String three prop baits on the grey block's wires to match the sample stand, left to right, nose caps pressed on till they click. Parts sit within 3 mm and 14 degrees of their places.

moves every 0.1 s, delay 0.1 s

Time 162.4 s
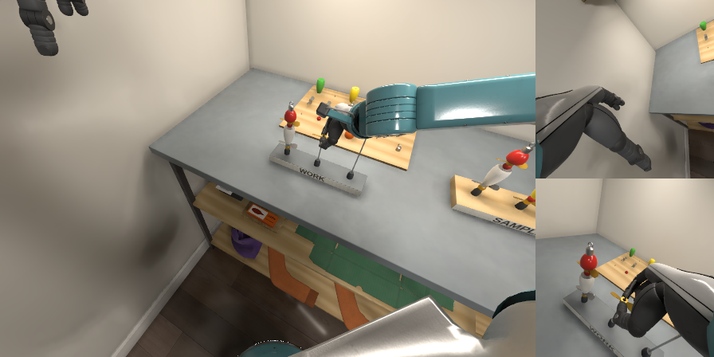C550 R534595356466593516529495595002t518534606i519556608m507545563e611533303 L445521322486599498528502404096t515512623i521394624m504394625e405511267 E481550

R500536500e493512507
R500525500
R500516499
R500507499
hold
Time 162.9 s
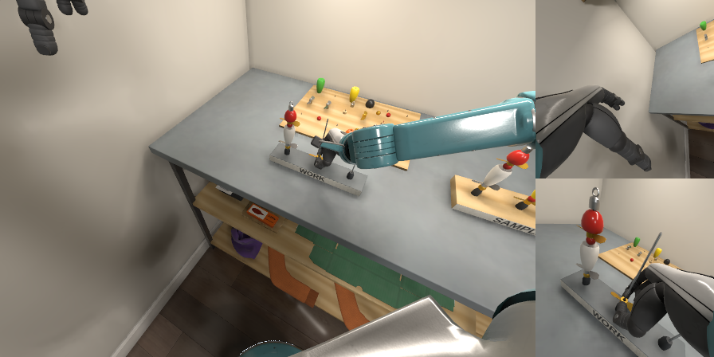C550 R534609356465592516529495595001t518534606i519556608m507545563e608539306 L445521322486599498528502404096t515512623i521394624m504394625e405511267 E481550

Rt499504498i502493495m500500499
hold
hold
R500500501t500502499i500496498
R500501501t501500500i499500500m500500501
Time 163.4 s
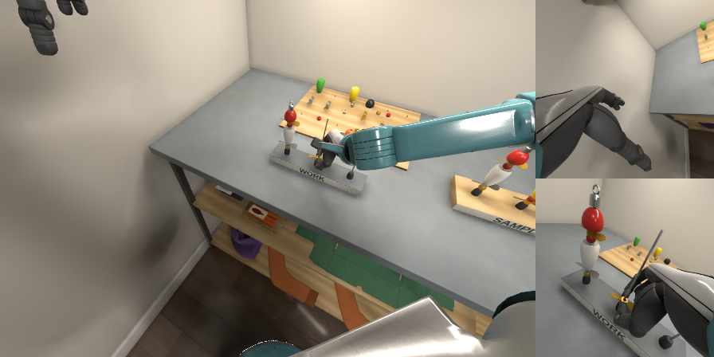C550 R534610356465592516529495595001t517534606i520556608m507545562e608539306 L445521322486599498528502404096t515512623i521394624m504394625e405511267 E481550

R500501500t501499500i500501500
Rt501498500i500501500
R500498500t500497500i500502500
R500496500t500497500i499503500
R501491500t499492500i498510499m500499504
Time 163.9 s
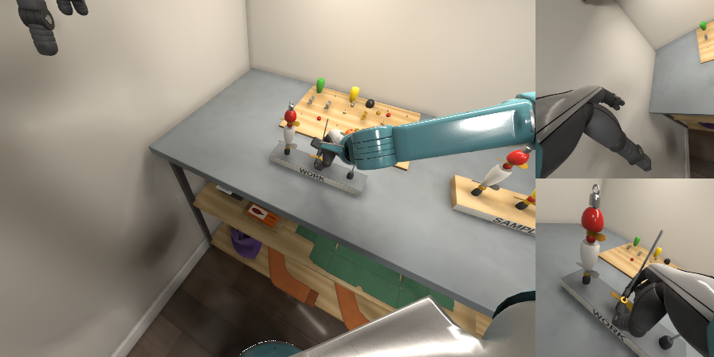C550 R534609356465592516529495595005t518531607i519559609m507545563e608539306 L445521322486599498528502404096t515512623i521394624m504394625e405511267 E481550

R503487499t499489501i498514499m500500506
R505478498i499511499m499500506
R507469498t499497500m499500506
R509460497t500500499m500499505
R510455497e514486484
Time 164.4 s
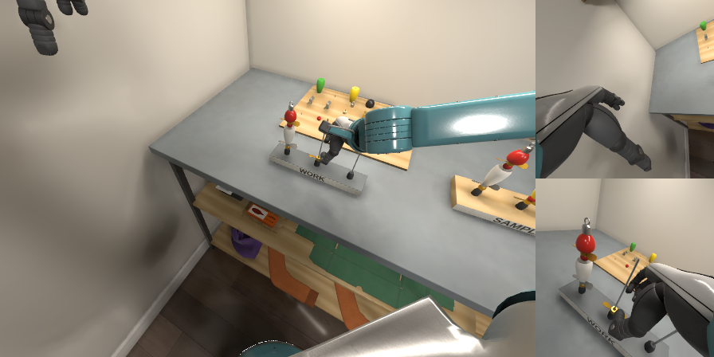C550 R536598355465592516529494595023t516521607i517573607m506544572e612536303 L445521322486599498528502404096t515512623i521394624m504394625e405511267 E481550

R511451498
R511453502m500500501
R509472517
R506494534
R501514543499498500500
